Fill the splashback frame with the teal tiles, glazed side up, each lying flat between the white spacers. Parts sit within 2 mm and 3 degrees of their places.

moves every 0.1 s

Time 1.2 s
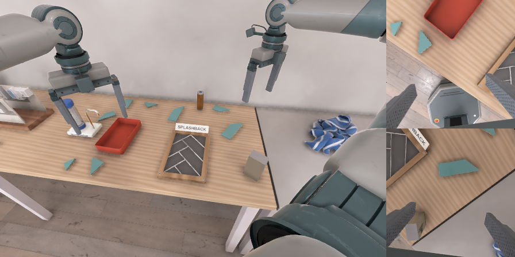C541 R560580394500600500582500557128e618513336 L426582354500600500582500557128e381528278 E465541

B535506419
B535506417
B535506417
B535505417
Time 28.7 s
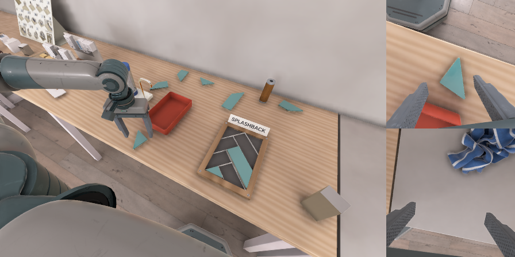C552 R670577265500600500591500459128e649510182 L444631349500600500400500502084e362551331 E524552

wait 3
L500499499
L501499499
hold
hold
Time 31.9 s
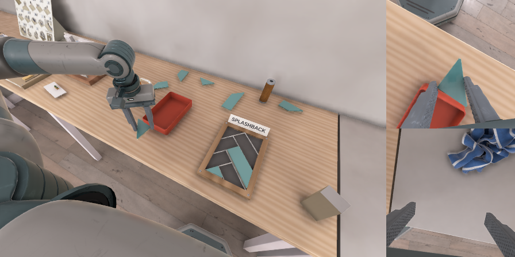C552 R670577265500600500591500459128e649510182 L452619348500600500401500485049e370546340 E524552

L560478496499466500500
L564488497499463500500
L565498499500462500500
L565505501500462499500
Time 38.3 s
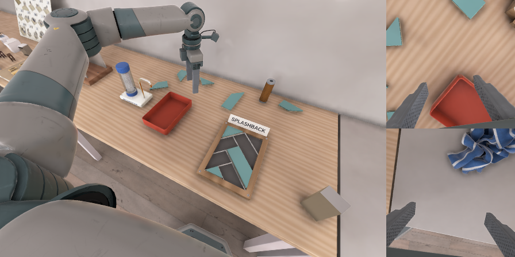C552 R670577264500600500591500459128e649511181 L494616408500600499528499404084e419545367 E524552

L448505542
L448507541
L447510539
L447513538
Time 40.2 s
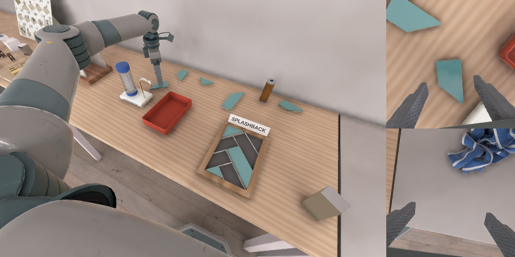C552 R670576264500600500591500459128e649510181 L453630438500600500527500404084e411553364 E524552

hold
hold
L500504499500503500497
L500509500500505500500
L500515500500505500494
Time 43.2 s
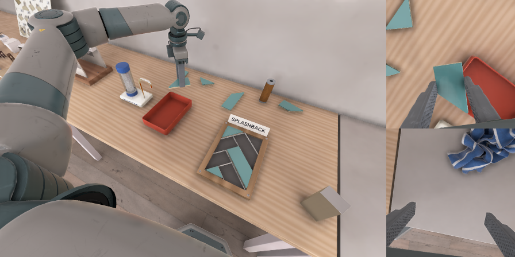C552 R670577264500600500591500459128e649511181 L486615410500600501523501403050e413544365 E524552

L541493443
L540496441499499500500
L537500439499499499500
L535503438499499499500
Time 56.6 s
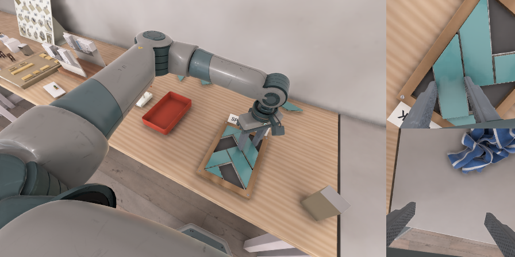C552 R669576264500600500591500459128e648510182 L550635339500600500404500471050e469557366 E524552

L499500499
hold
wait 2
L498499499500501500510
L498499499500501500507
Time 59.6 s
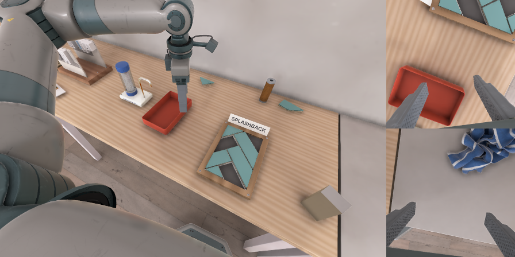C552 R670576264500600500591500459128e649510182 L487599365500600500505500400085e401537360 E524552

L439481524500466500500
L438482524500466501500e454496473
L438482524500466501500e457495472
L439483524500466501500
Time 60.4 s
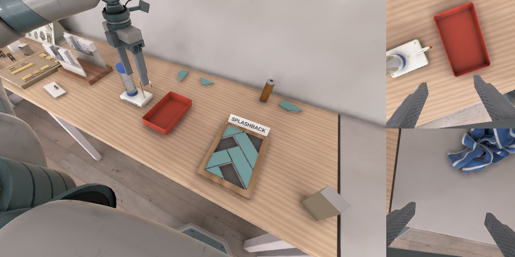C552 R670577264500600500591500459128e649511182 L445588382501600500578499437085e372537341 E524552

L438485524500465501500
L439486524500464501500
L441487523500465501500
L448491520500467501500e488499486
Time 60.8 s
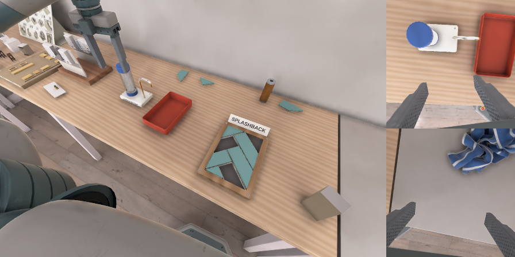C552 R670576265500600500591500459128e649511182 L424583391501600499597499476085e365539334 E524552

L459494515501472501500
L474497509501479501500
L486499505501487501500
L495500502500493500500
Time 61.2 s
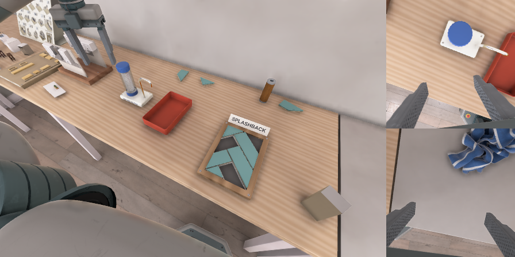C552 R670576265500600500591500459128e650510182 L413582395500600500600500502085e362538331 E524552

hold
hold
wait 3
L500500499
L501500499
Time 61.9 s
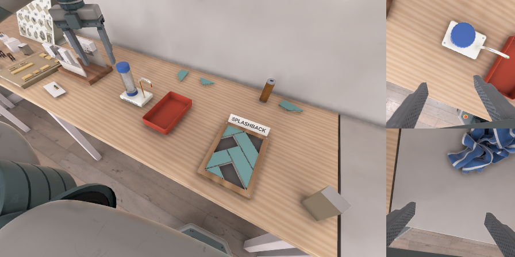C552 R670576265500600500591500459128e649510182 L412582396501600500600499506085e362538331 E524552

hold
hold
hold
B500501499
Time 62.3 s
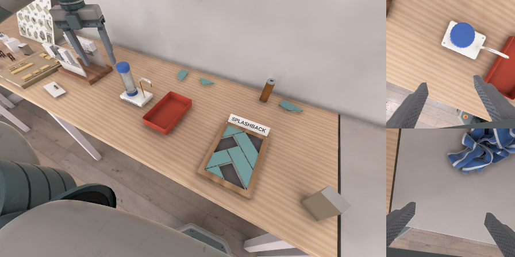C552 R670576265500600500591500459128e649510182 L412582396501600500600500506085e362538331 E524552

B503505492
B507514480
B513524464
B518533451
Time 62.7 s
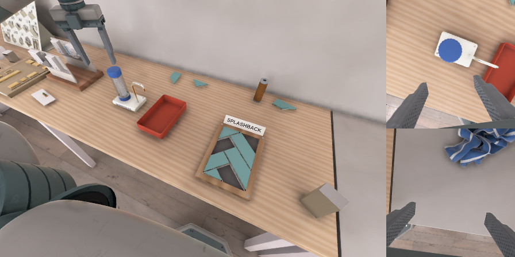C552 R670577265499600500591501459128e651510185 L412581396500600500600500506085e361538328 E524552

L497502502500500500500 B523540440
L498501500 B527546432
B529549427
B529550425
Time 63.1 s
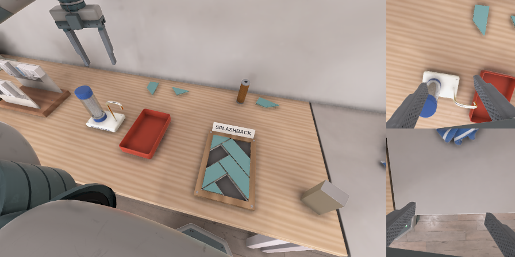C552 R670576265500600500591500459128e653510184 L413582396500600500600500506085e362538325 E524552

B528548427
B527544431
B523539440
B519532451
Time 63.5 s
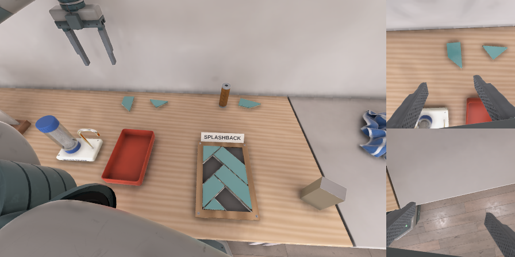C552 R670576264500600500591500459128e652510182 L413582395500600500600500506085e362538326 E524552

B513524464
B508514478
hold
hold
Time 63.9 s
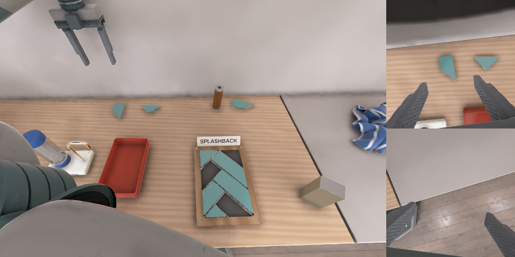C552 R670576264500600500591500459128e650511181 L413582395500600500600500506085e363538330 E524552

hold
hold
hold
hold
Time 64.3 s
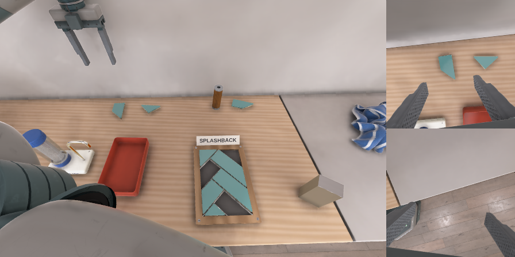C552 R670576265500600500591500459128e649510182 L412582396500600500600500506085e362538331 E524552

hold
hold
hold
L499506498
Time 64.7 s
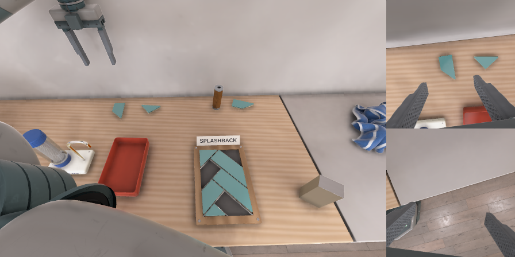C552 R670576264500600500591500459128e649510182 L412582395500600500600500506085e362538331 E524552

L497516497
L495533496
L494547495500499500500
L494559495
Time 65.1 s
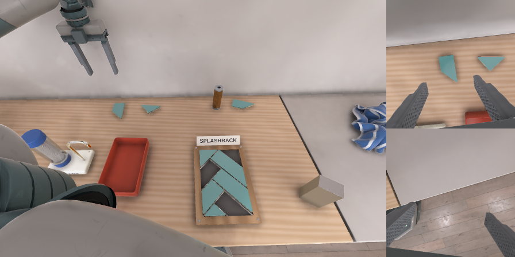C552 R670576265500600500591500459128e649510182 L411594394500600500600500507085e360541329 E524552

L495564495
L495566495
L495564495
L496557495
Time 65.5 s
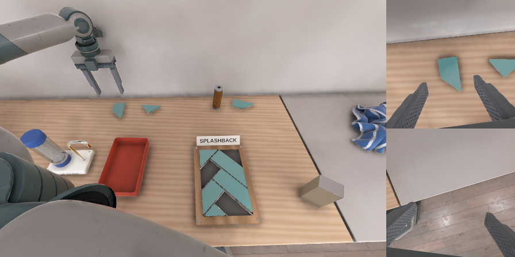C552 R670576265500600500591500459128e649510182 L410615393500600499600500507085e358546326 E524552

L496548496501499500500
L498534497
L498522498
L500511499
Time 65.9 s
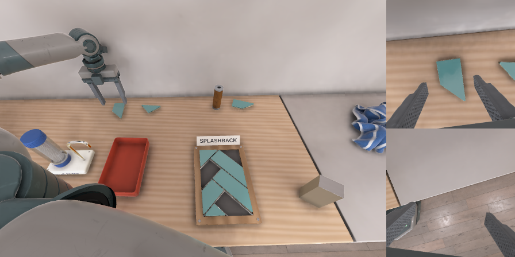C552 R670576265500600500591500459128e649510182 L409629392500600500600500508085e358549325 E524552

hold
L500500499
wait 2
L500504499500500500497
L500509500
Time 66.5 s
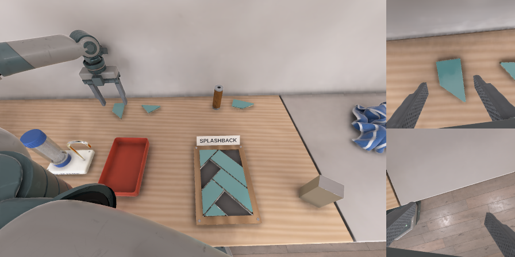C552 R670576265500600500591500459128e649510182 L409630392500600500600500508081e358549325 E524552

L500515500500501500494e503500505
L500517500500501500488e503499506
L500515500
L499513499500500500494
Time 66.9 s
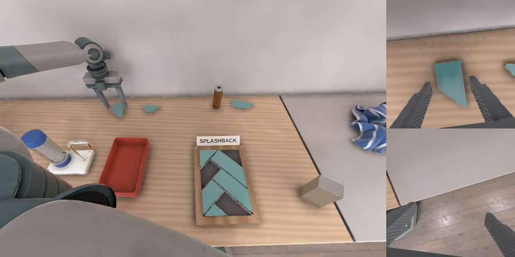C552 R670577265500600500591500459128e650511182 L409636392500600500600500507070e359550327 E524552

L499508500
L499506499
hold
hold
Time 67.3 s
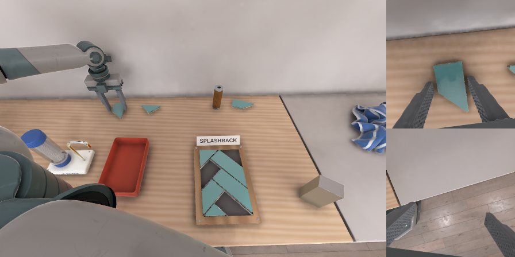C552 R670576265500600500591500459128e649510182 L409639393500600500600500507064e359550327 E524552

hold
L500499499500500500460
L500499499500500500460
L500499500500500500460
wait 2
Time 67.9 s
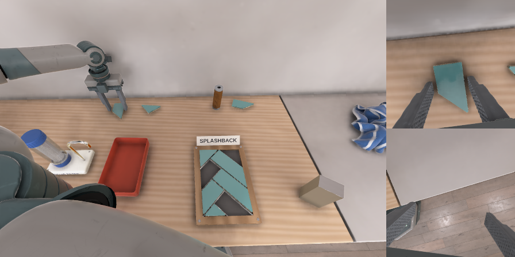C552 R670576265500600500591500459128e649510182 L409639393500600500600500507061e359550327 E524552

L500499499
L500499499500500500460
L500499499500500500490
L500498499500500500490
L501492498501500500490
L503484496501501500500
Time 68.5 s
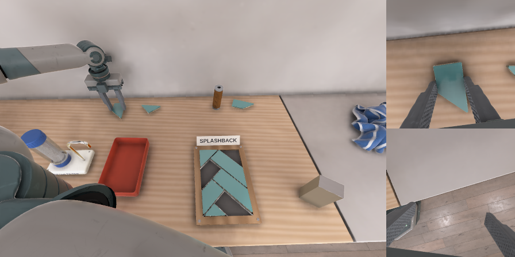C552 R670576265500600500591500459128e649510182 L409638393500600500600500507050e359550327 E524552

L512472489500503500500
L523464481500506500500
L535463472500508500500
L542466466500510500500
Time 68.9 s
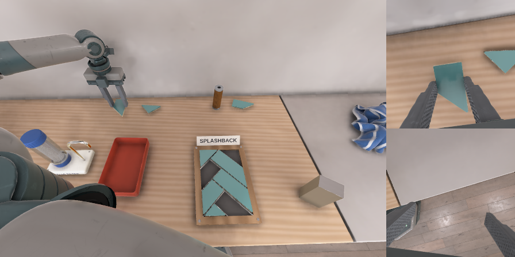C552 R670576265500600500591500459128e650510182 L418626386500600501600500500050e358548326 E524552

L547474462499511500500
L549479461499512499500
L551484460499512499500
L552487459499513499500e518494521
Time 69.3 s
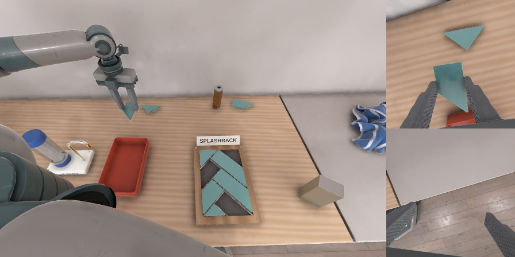C552 R670576265500600500591500459128e649510182 L432620375500600501599500488050e360547329 E524552

L553490458499513500500e522493526
L553492458499512500500e527493530
L552495457499512500500e531494532
L552496458499512499500e537495534
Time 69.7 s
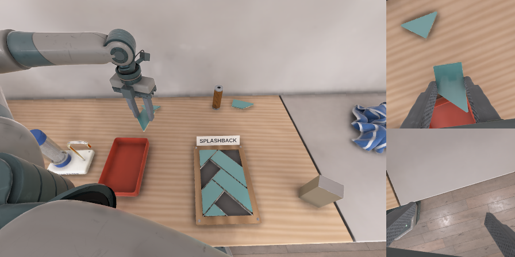C552 R670576265500600500591500459128e649510182 L453617358499600501596501471050e369545339 E524552

L552498458499512499500e542495536
L553500458499512499500e548495538
L553502458500511499500
L552504458500511499500
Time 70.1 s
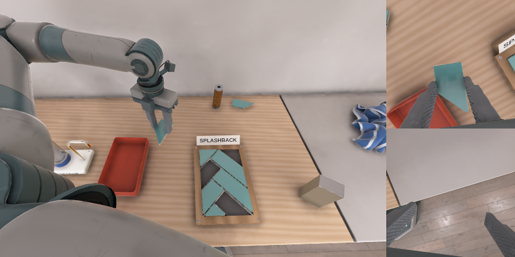C552 R670576264500600500591500459128e649510182 L469617346500600500591500459050e385542352 E524552

L552505458499511500500
L551507458499512500500
L551509459499512500500
L551511459500512499500
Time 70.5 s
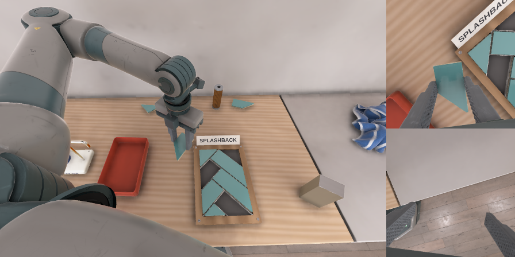C552 R670576264500600500591500459128e649510182 L490620330499600500584501446050e410543364 E524552

L550514460500511499500e582511519
Re501498503 L548517461500511499500e579513513
L541519467499510499500e567515507
L533520473499509499500
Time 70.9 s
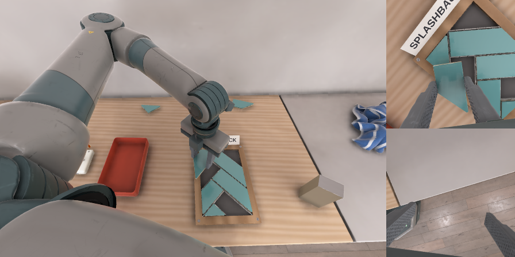C552 R670576264500600500591500459128e649510182 L506626317499600500576501435050e438548370 E524552

L521518482499507499500
L510514490500505499500
L503508496
hold
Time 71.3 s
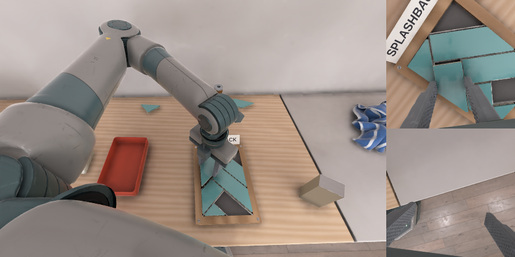C552 R670575264500600500591500459128e649510182 L510630314500600500572500431050e447552370 E524552

hold
hold
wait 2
L498499500
L498499501
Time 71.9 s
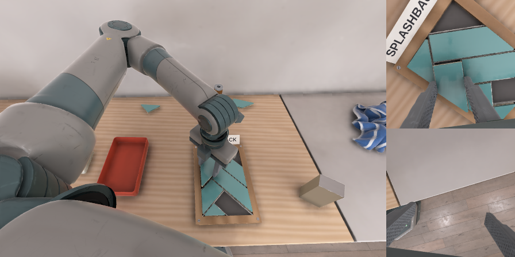C552 R670575264500600500591500459128e649510182 L510630314500600500572500431050e448552370 E524552

hold
hold
hold
L499502500
L499506500
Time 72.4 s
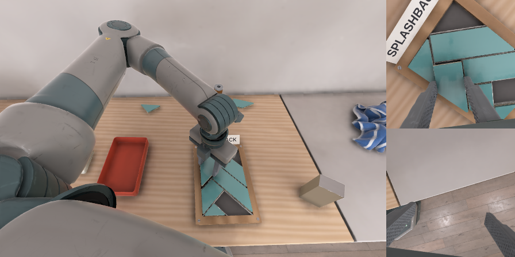C552 R670575264500600500591500459128e649510182 L510631314500600500572500431050e447552370 E524552

L499508500
L498508499
L499506499
L499505499
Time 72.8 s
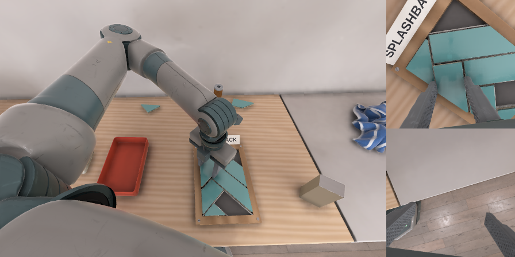C552 R670575264500600500591500459128e649510182 L510634314500600500572500431050e447555370 E524552

L499503499
hold
hold
hold
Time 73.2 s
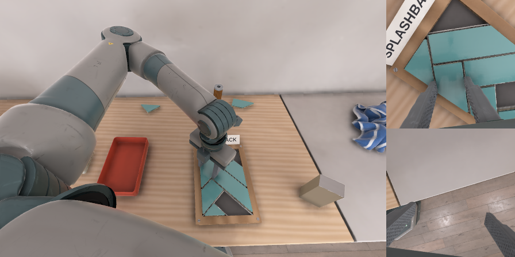C552 R670575264500600500591500459128e649510182 L510635314500600500572500431050e447556369 E524552

L499500500500500500510
L499500500500500500507
hold
hold
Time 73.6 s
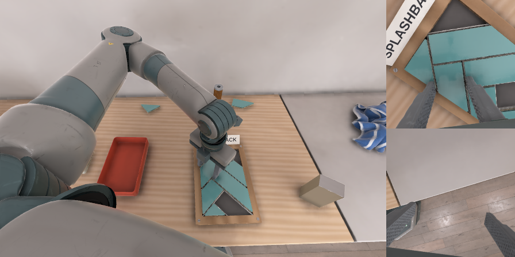C552 R670575264500600500591500459128e649510182 L510635314500600500572500431057e447556369 E524552

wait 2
L498492500500499500500
L496485503500497500500
L489474512500490500500
L480469522500481500509
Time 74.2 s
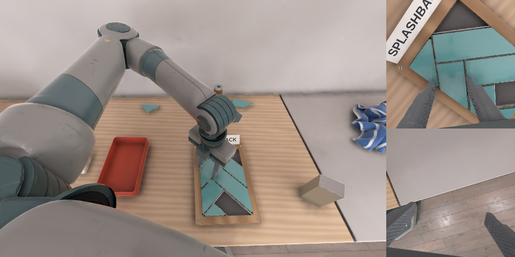C552 R670576264500600500591500459128e648510182 L509631315500600500575500434057e445553370 E524552

L471470533500472500500
L465477539500466500510
L462485544500463500500e433488489
L460490546500462500509e433491485
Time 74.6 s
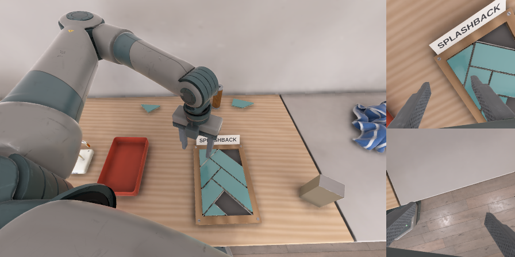C552 R670575264500600500591500459128e649510182 L500622326500600500592500461075e424546368 E524552

L460494547500462500500e435494482
L459497547500462500500
L458500547501462501500
L458501548501461501500
